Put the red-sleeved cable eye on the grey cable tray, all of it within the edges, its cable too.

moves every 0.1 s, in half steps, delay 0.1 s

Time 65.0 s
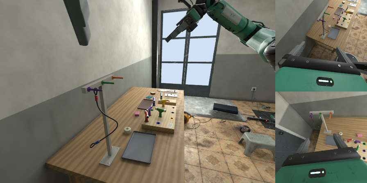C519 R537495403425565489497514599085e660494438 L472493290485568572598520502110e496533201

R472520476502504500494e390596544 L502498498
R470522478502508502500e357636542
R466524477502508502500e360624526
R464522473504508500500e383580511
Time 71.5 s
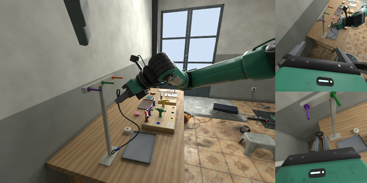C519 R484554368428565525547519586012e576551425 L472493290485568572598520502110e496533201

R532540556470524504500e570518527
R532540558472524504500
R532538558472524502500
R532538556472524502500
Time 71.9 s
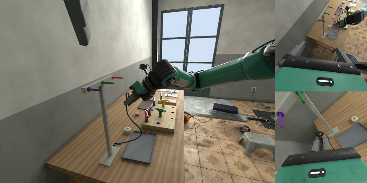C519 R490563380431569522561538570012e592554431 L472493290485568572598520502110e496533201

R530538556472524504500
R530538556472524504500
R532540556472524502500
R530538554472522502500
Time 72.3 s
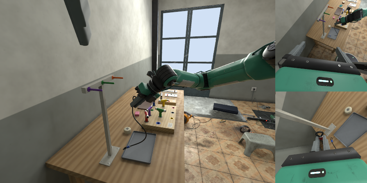C519 R497572393433572519570552548012e608554435 L472493290485568572598520502110e496533201

R530538556470524504500e569480519
R530538556470524504500
R530538556472524502500
R532538556472524502500
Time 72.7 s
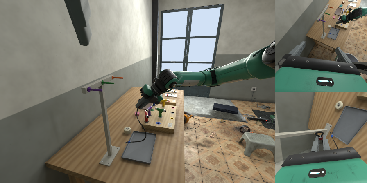C519 R503581406435574515575562522012e623549439 L472493290485568572598520502110e496533201

R530538556472524504500
R530536552472522504500
R528536552472522502500
R525532548476520502500
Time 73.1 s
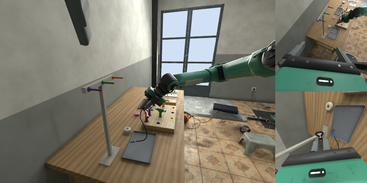C519 R509590418435575510575566494012e634542441 L472493290485568572598520502110e496533201

R521526542480518503500
R518522531484514501500
R516516523486512501500
R511510515490508501500
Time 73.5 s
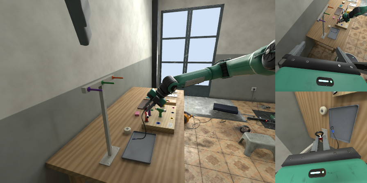C519 R513596426435576507573565477012e639538441 L472493290485568572598520502110e496533201

R507504509
R504500502498502500500
hold
hold
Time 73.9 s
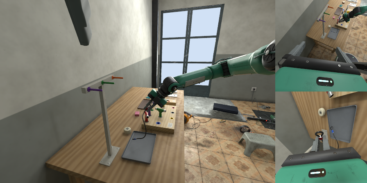C519 R514597428435576507572564474012e640537442 L472493290485568572598520502110e496533201

hold
hold
hold
R502496494
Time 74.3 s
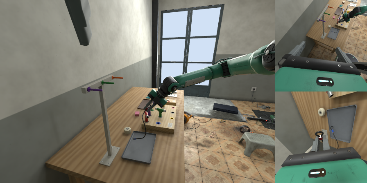C519 R514597427435576507572564474012e640537442 L472493290485568572598520502110e496533201

hold
hold
hold
R502504496
R502510496e494510498
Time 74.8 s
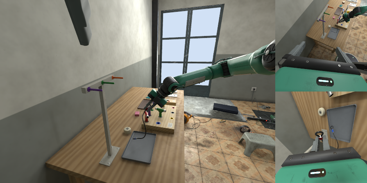C519 R514596427435576507572564474012e640537441 L472493290485568572598520502110e496533201

R502522494e494516496
R503536492e494526494
R505552490
R505562490500502500500
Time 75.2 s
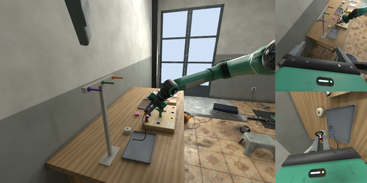C519 R514603426435576507572564474012e639542440 L472493290485568572598520502110e496533201

R507566490500502498500
R507568490
R505568490500500498500
R505568490500500498500e489542481
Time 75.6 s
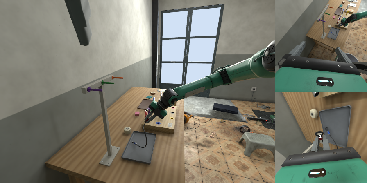C519 R515618424436577507573563473012e639552436 L472493290485568572598520502110e496533201

R505568490500500498500
R505566490500500498500
R507564490
R507558490500500498500
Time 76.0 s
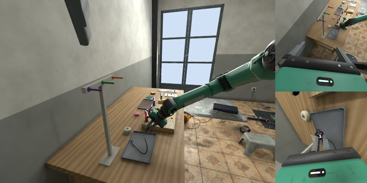C519 R516634422438578506574562473012e638560432 L472493290485568572598520502110e496533201

R505546492e489528485
R502538494e489522489
R502528494
R504524494500500498500
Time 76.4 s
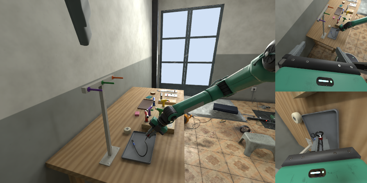C519 R516644421438578506575561473012e636565429 L472493290485568572598520502110e496533201

R502516496
R500508496
R502502498
hold
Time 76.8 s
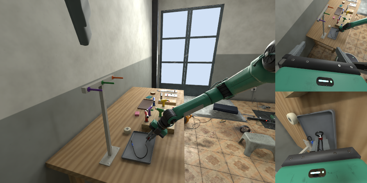C519 R517647420439579506575560473012e636567428 L472493290485568572598520502110e496533201

hold
hold
hold
hold
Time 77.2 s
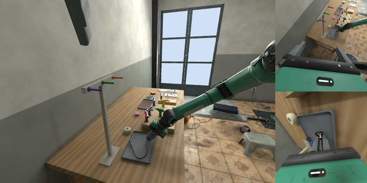C519 R517647420439579506575560473012e636567428 L472493290485568572598520502110e496533201

R500498500
hold
hold
hold
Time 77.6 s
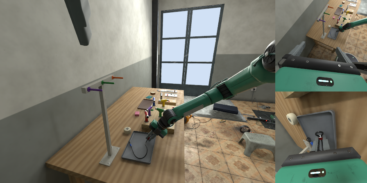C519 R517648421439579506575560473012e636567428 L472493290485568572598520502110e496533201

hold
R502496498500500500513
hold
hold
R500498498
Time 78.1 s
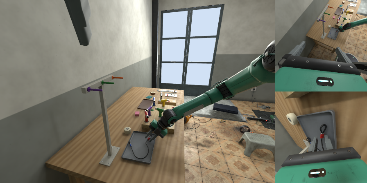C519 R517647421439579506575560473025e636567428 L472493290485568572598520502110e496533201

R502496498
R504492496
R510484497500500500503
R516476497
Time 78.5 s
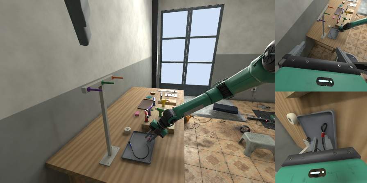C519 R517646420439579506575560473025e637566429 L472493290485568572598520502110e496533201

R522462496500500500509
R532446494e522456522
R539428493500500500507e528438528
R543418491e530424532
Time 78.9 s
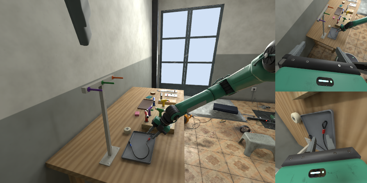C519 R523637420439579506575560473041e643556433 L472493290485568572598520502110e496533201

R543416491500500500506e528418532
R541422493e522412530
R535436493
R523456494
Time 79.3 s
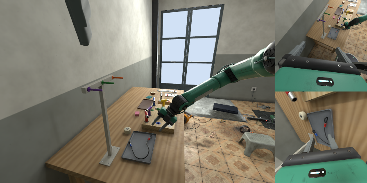C519 R531620419439579507575560473047e648537440 L472493290485568572598520502110e496533201

R512476497
hold
R502496498500500500503
hold
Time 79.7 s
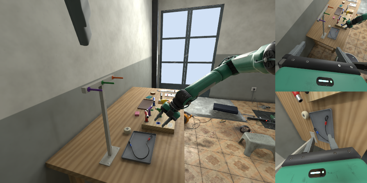C519 R533616419439579506575560473047e648533441 L472493290485568572598520502110e496533201

hold
hold
hold
hold
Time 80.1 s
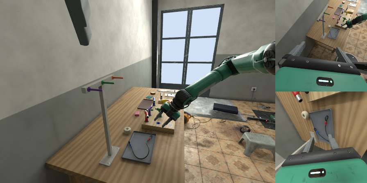C519 R533616419439579507575560473050e648533441 L472493290485568572598520502110e496533201

hold
hold
hold
hold
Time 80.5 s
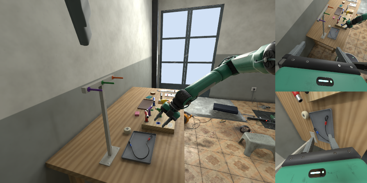C519 R533616419439579507575560473050e648533441 L472493290485568572598520502110e496533201

done
